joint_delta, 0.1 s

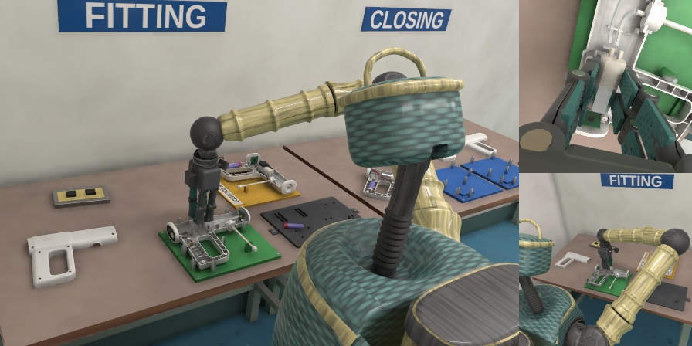R joints 123 27 63 109 -64 -73 -19, 657 1 70, 0 0 -100, -100 -1 0, 27. Torso joints 501. Camera -377 594 791, 72 -54 -44, -54 -83 12

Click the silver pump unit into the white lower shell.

R497497498497498502499496
